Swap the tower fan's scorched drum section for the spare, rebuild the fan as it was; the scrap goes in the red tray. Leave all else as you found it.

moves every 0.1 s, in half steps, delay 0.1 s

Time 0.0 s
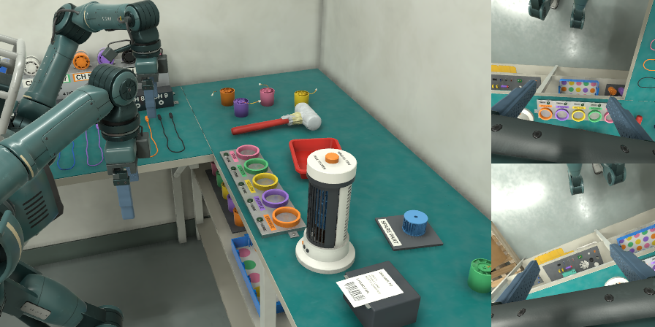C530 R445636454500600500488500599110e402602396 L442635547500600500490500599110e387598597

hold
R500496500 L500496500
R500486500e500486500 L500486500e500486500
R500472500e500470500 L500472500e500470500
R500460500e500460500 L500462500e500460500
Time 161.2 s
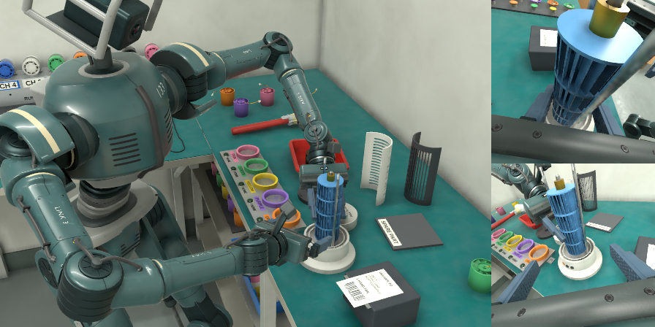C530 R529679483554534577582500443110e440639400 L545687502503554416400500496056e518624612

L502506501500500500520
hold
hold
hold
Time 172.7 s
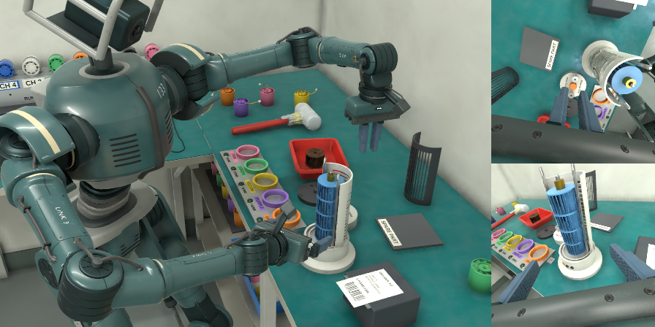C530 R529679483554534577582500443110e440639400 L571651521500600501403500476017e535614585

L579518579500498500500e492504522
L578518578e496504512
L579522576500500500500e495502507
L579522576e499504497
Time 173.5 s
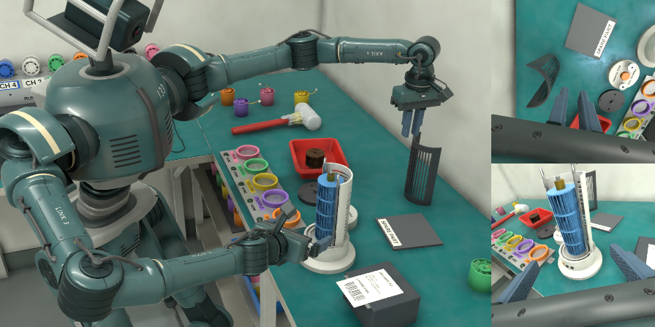C530 R529679484554534577582500443110e440639400 L605661554499600500403499474017e536616583

L537518535
L519510515
L507504505
hold
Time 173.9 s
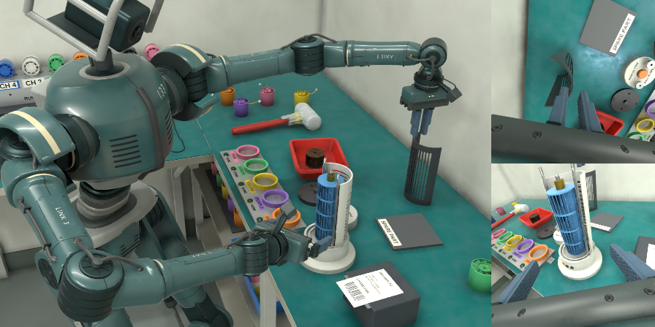C530 R529679483554534577582500443110e440639400 L610664558500600500404500474017e538616579

hold
L501516503498496499500
L500530507498492499500
L500534507
L500530500
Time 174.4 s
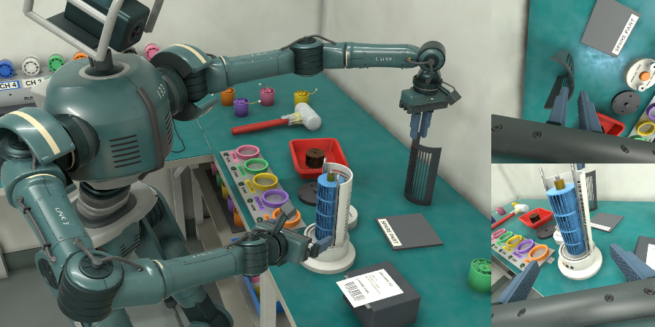C530 R529679484554534577582500443110e440639400 L610668560500600500405500470017e537618581

L499526497
L500524500
L499514502
hold
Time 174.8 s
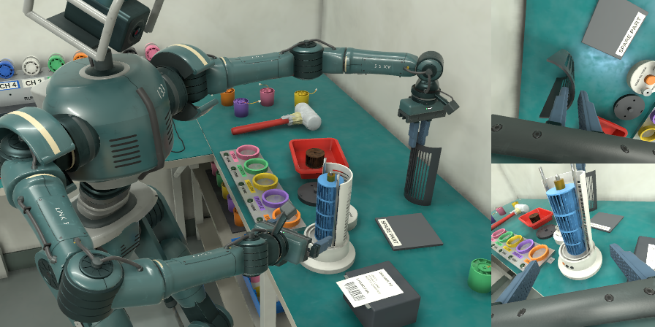C530 R529679483554534577582500443110e440639400 L610673559500600500405500470017e537620581

L500500500
L501500498500500500494
hold
L500500500500500500495
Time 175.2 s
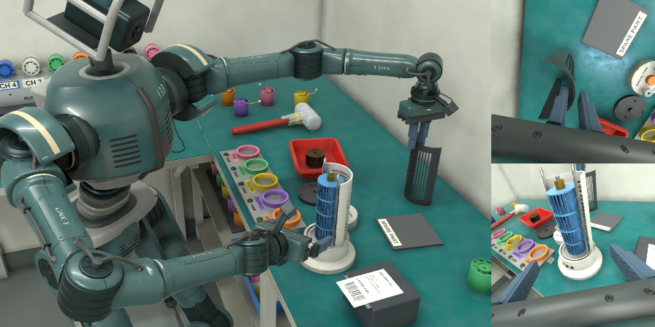C530 R529679483554534577582500443110e440639400 L610674559500600500404500470011e537620581

L499500502500500500497
L500500500500500500497
hold
L500500500500500500497
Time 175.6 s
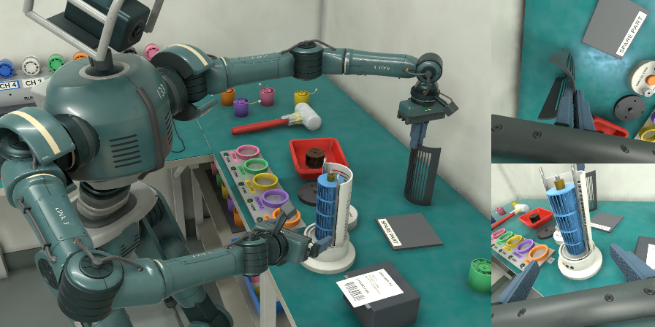C530 R529679484554534577582500443110e440639400 L610674559500600500405500470004e537620581

hold
L500498500
L500486500500500500504
L500474500
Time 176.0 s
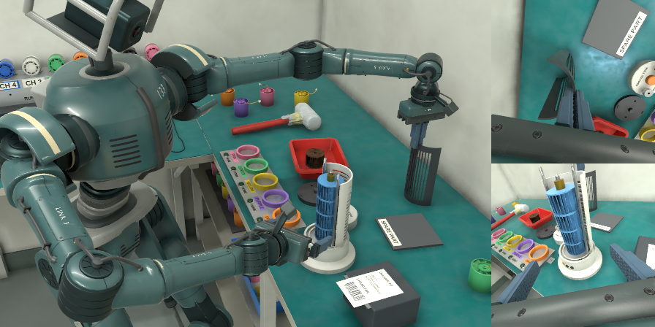C530 R529679484554534577582500443110e440639400 L610673559500600500405500470003e537620581

L500470500
L500472500
L500482500
hold
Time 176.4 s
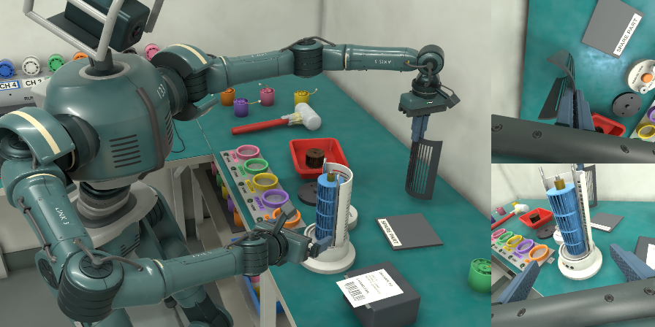C530 R529679483554534577582500443110e440639400 L610667559500600500405500470004e537618581

hold
hold
L482496490
L459492482
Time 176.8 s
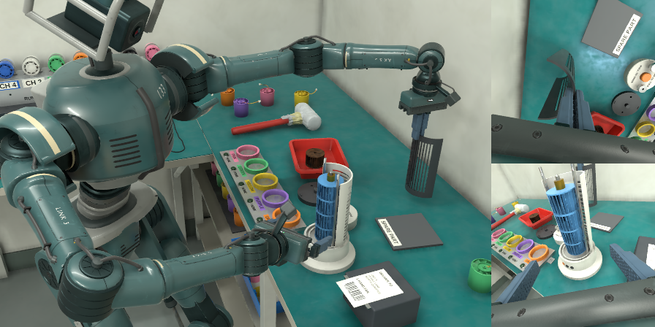C530 R529679483554534577582500443110e440639400 L609667558500600500404500470004e537618582

L431484477
L411478475
L401476475
L398474476
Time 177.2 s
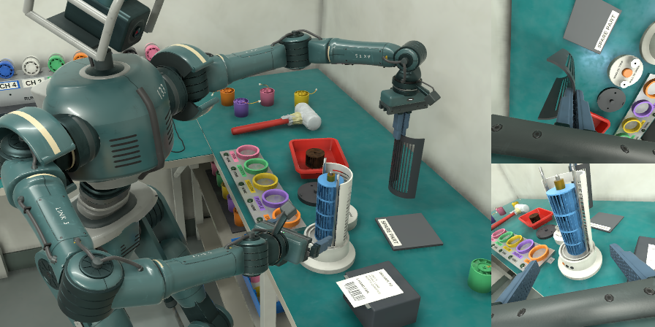C530 R529679484554534577582500443110e440639400 L591662554501600500404501470004e529618598

L396474474
L398474476
L398474476
L397472473
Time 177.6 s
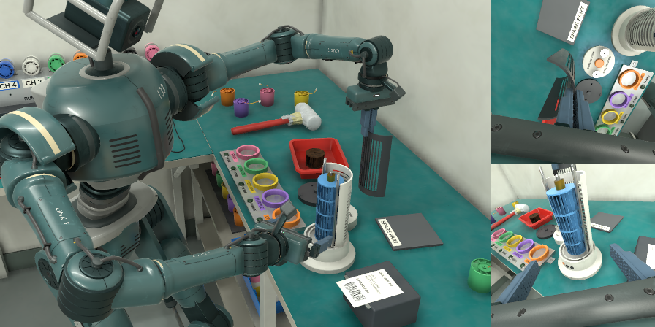C530 R529679483554534577582500443110e440639400 L568657548501600500404501470004e523618607

L398474471
L398474471e485492514
L398474468e493488507
L399476464
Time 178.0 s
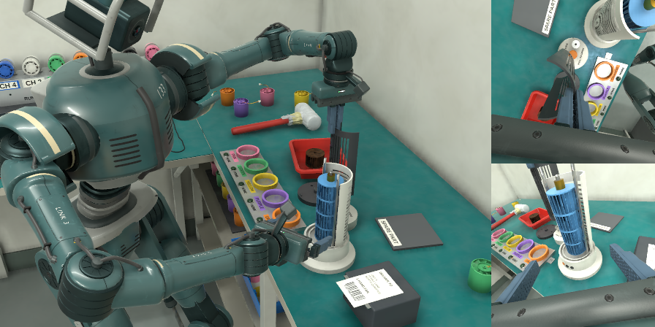C530 R529679483554534577582500443110e440639400 L546651543501600500404501470004e520617611

L400478458501502503500
L404478456
L407482448
L410486440499500502500
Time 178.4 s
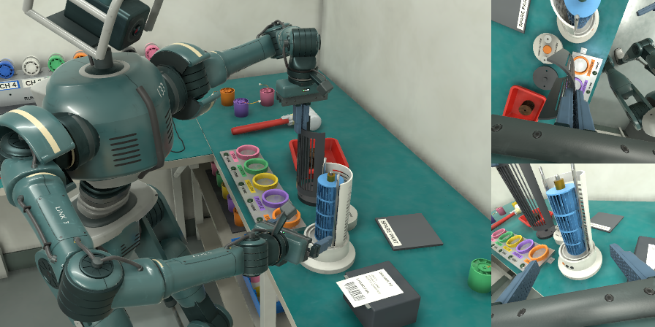C530 R529679484554534577582500443110e440639400 L525647533501600501404501471004e524614605

L421490428e546466427
L434496416e549460408
L462510403
L491522397
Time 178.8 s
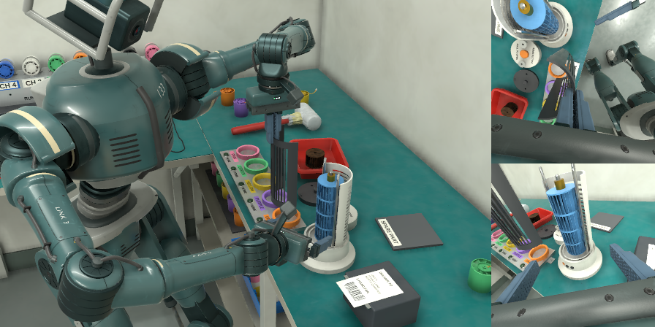C530 R529679484554534577582500443110e440639400 L511647516500600501404500471004e534607586

L523530407
L544534419
L550530445498500499500
L546524469501502496500
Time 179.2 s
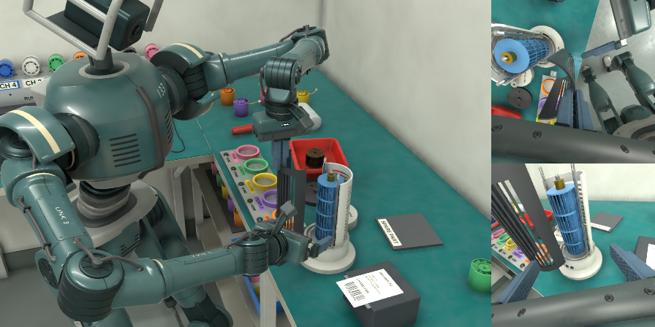C530 R529679483554534577582500443110e440639400 L518653500499600501404500471004e539609572

L538518490502502489500
L532514503503500485500
L527512507504500483500
L524510507503500485500e498494499
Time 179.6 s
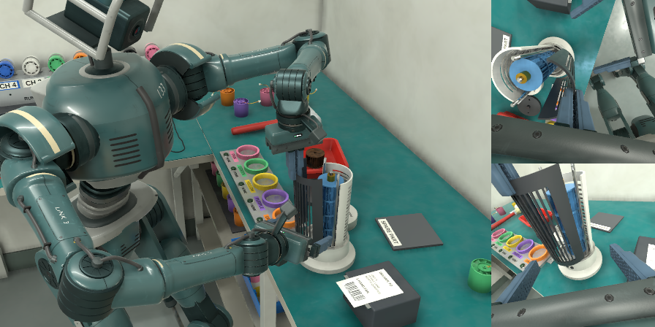C530 R529679484554534577582500443110e440639400 L525657499509600503404509472004e539610570

L515506503501500491500e498494499
Le499496502
hold
hold
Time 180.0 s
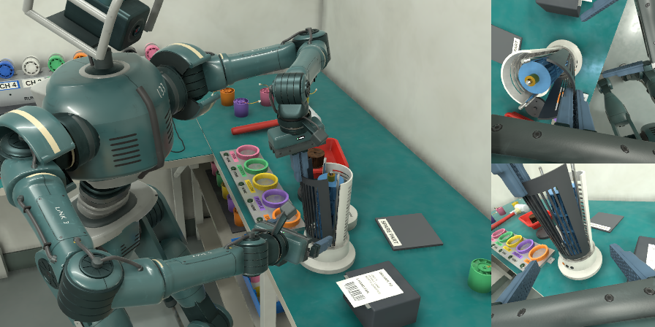C530 R529679483554534577582500443110e440639400 L527658499513599503405513472004e539609571

hold
L503502499503500499500
L504506501
L503510499
L503512499
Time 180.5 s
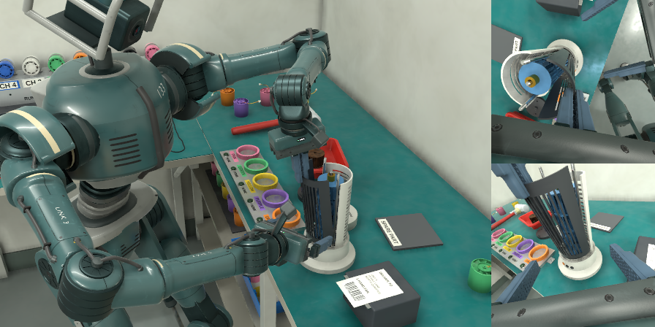C530 R529679483554534577582500443110e440639400 L528659499513599505405514472004e539609570

L502510501
L500504500
L494502498
L489500498
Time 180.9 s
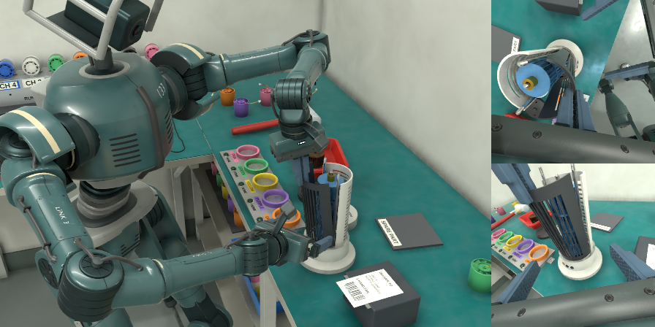C530 R529679483554534577582500443110e440639400 L527660499513599504405514472004e539610570

L489500498
L489500498
L496502499499500504500
L506502502498500506500
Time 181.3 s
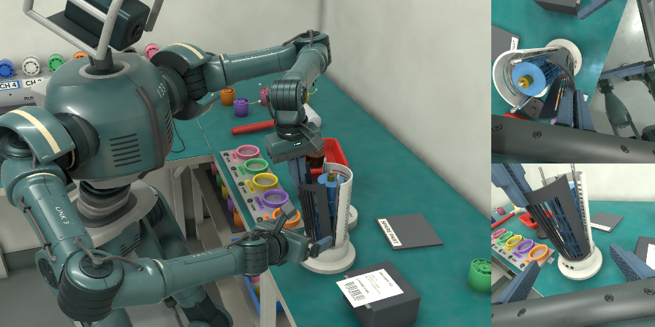C530 R529679483554534577582500443110e440639400 L526660499513599505405514472004e539610569

L518504505496500512500
L526504508497500515500
L529502508496500517500
L526502508495500514500
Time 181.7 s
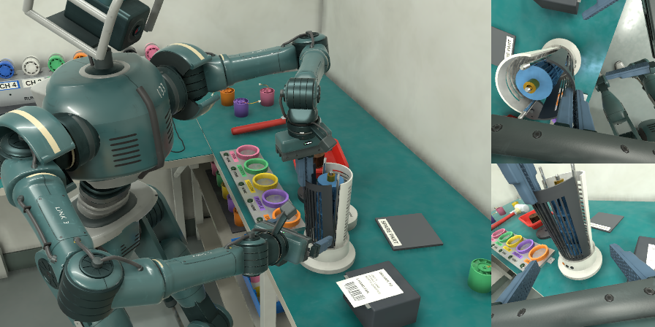C530 R529679483554534577582500443110e440639400 L531661500503600502404504472004e539612574

L515502506497500508500
L506502502
hold
hold
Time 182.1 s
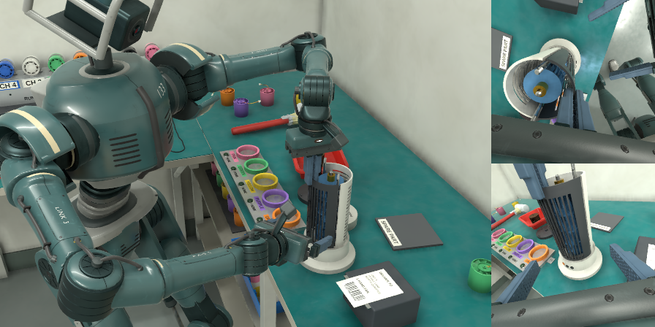C530 R529679484554534577582500443110e440639400 L533661501500600501404500472004e538613576

L500502500500500500513
hold
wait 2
L500502500
hold
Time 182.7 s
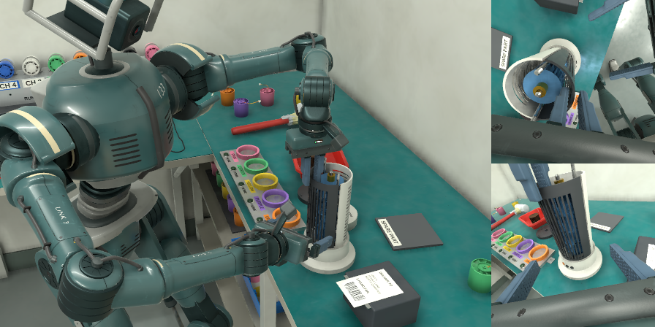C530 R529679483554534577582500443110e440639400 L533661501500600501404500472017e538613576

L500498500
L500486500
L500472500
L500464500
L500460500
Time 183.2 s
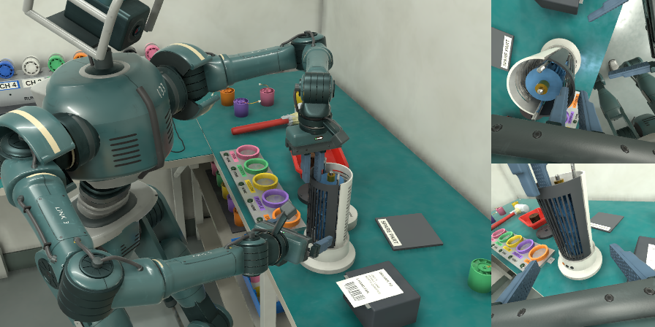C530 R529679483554534577582500443110e440639400 L533657501500600501404500472017e538611575

L501466503500502500500
L502476504
L504488505500502500500
hold
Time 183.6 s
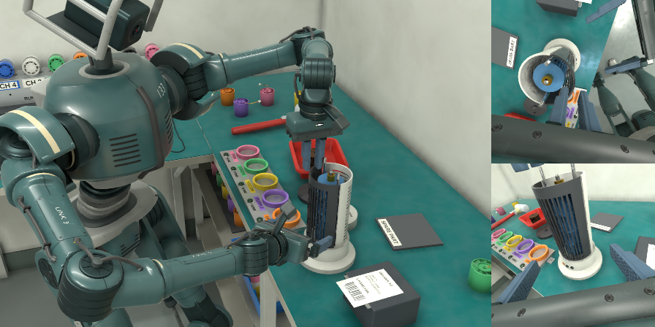C530 R529679483554534577582500443110e440639400 L533651501500600501404500473017e538609576

L500500500
hold
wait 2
L500500510500500500513
L501494520
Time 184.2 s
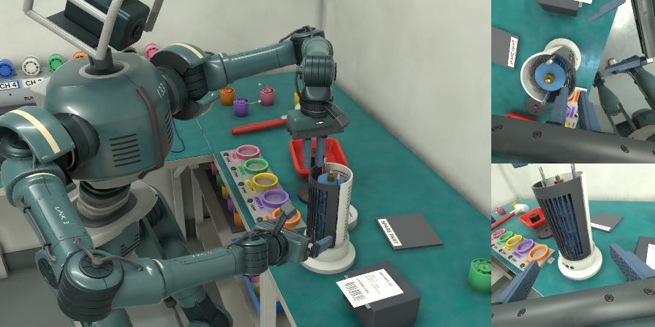C530 R529679483554534577582500443110e440639400 L533651502500600501404500474017e538610576

L495470521
L492452519
L495462528
L503490546500500500500
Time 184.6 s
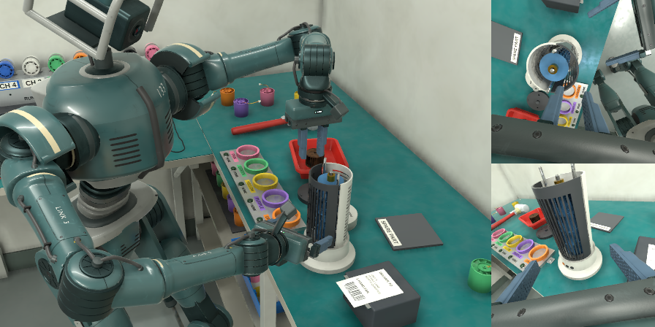C530 R529679483554534577582500443110e440639400 L532644506500600501404500474030e536608581

L509524564
L514550575
L515566576
L518572573500502500500
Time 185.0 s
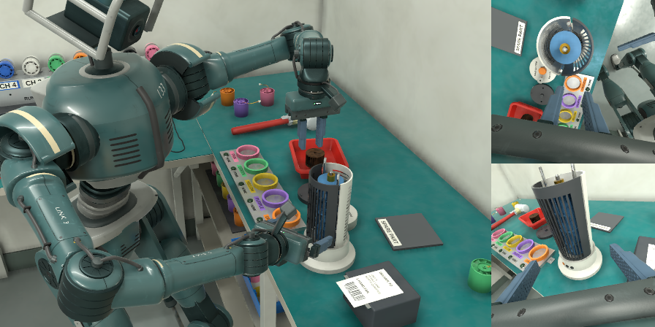C530 R529679484554534577582500443110e440639400 L535651520500600500404500474030e530614596

L519576571
L517576570
L516576569
L517578567
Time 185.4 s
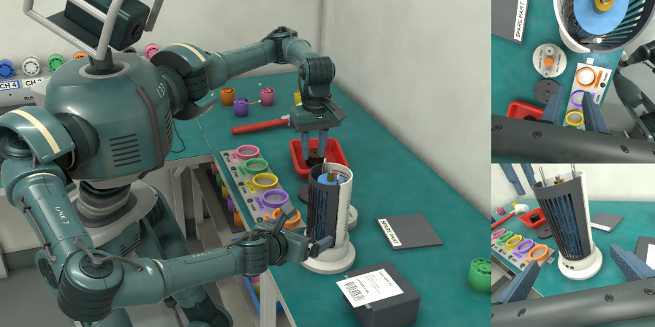C530 R529679483554534577582500443110e440639400 L539667536500600500403500474030e519620611

L518578566
L519578567
L518580566
L517580563
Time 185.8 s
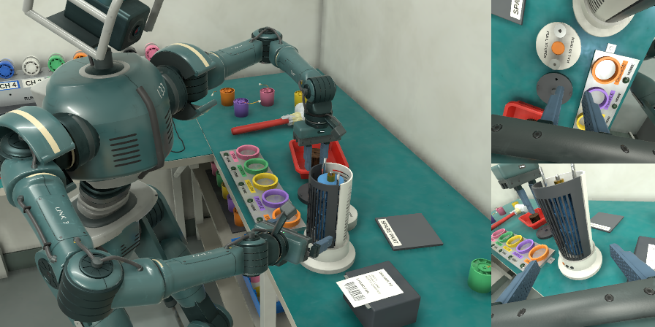C530 R529679483554534577582500443110e440639400 L543685550500600500403500474030e510622619

L517576560
L516572557
L514558543
L508538527
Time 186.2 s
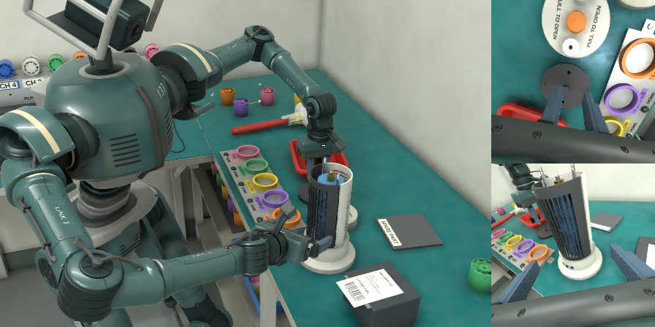C530 R529679483554534577582500443110e440639400 L547701563500600500403500474030e506622622

L504520512500502500500
L502506504
hold
hold
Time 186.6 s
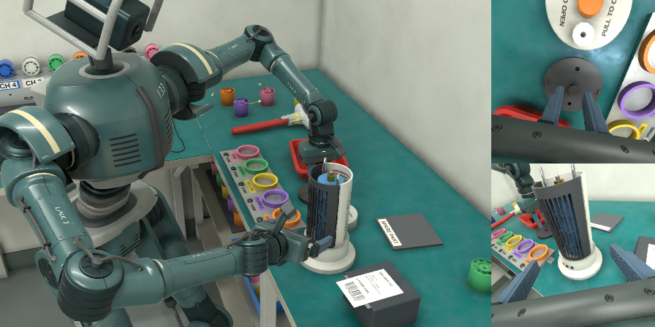C530 R529679483554534577582500443110e440639400 L548705565500600500403500475030e506622622

hold
L498512503500496500500
L497522505
L498526503500498500500
L499524502500498500500
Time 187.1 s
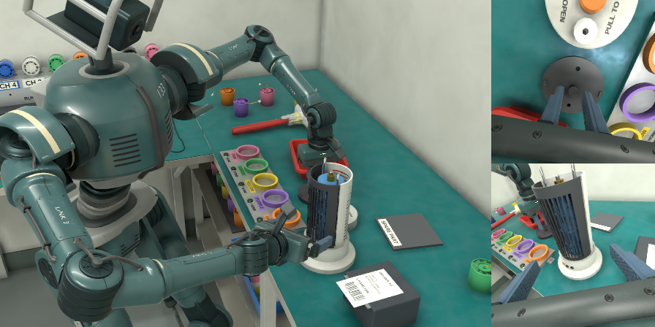C530 R529679484554534577582500443110e440639400 L547709566500600500404500473030e506622622

L500520500
L500516500
L500510500
hold
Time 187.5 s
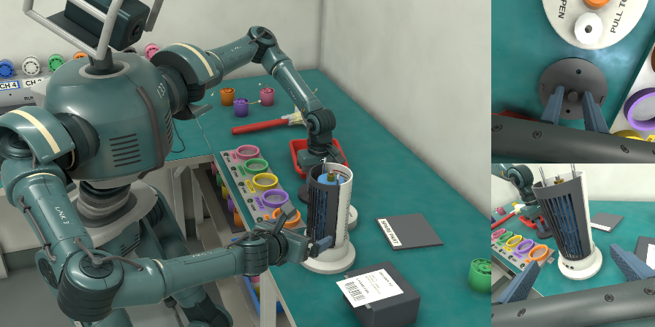C530 R529679484554534577582500443110e440639400 L547712566500600500404500472030e508622621

hold
L500500500500500500494
hold
L500500500500500500494
hold
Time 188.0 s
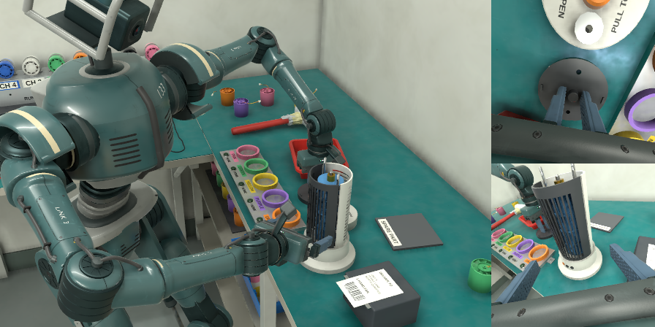C530 R529679483554534577582500443110e440639400 L547712566500600500404500472019e508622621

L500500500500500500494
hold
L500500500500500500494
hold
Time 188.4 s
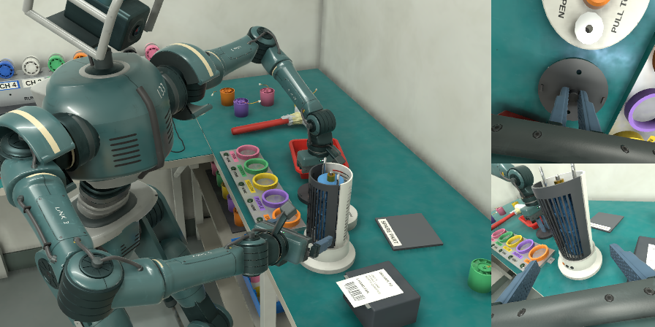C530 R529679483554534577582500443110e440639400 L547712566500600500404500472015e508622621

L500496500500500500494
L500482500500500500504
L498464499
Re500498500 L491444496e477500516
L482426490e471502517
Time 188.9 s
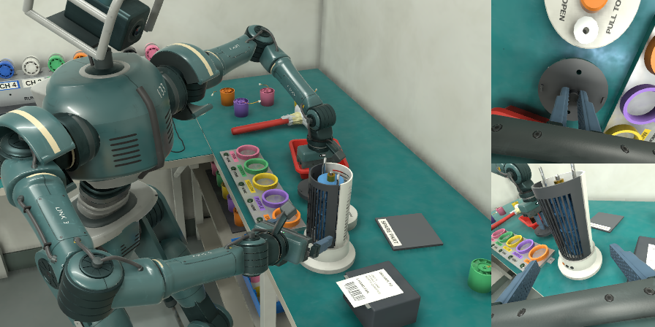C530 R529679483554534577582500443110e440639400 L546705566500600500404500473015e505622623

L473412479
L467406474
L466402469
L466404465
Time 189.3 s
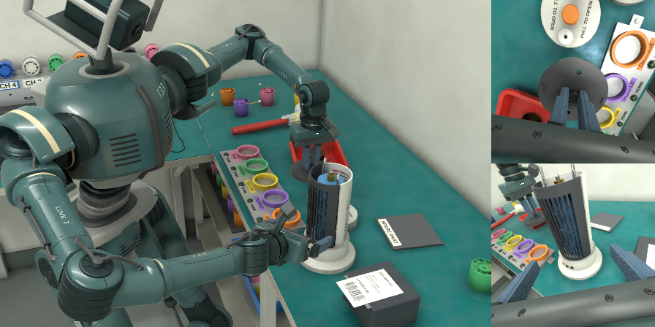C530 R529679483554534577582500443110e440639400 L540685561501600500404500473015e500621625

L469404457
L471406451
L474408446
L479412439499502502500
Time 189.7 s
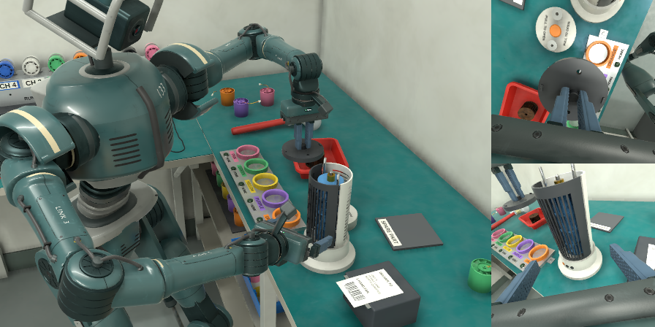C530 R529679484554534577582500443110e440639400 L533664551500600500404500473015e507621621

L487416430
L495422423
L502432416500500500500e573462419
L512444409
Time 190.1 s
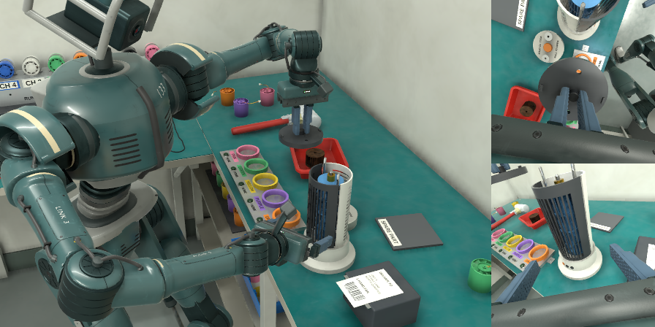C530 R529679484554534577582500443110e440639400 L531647535500600500404500474015e523615606

L525460403
L535478403
L545498407
L549516415
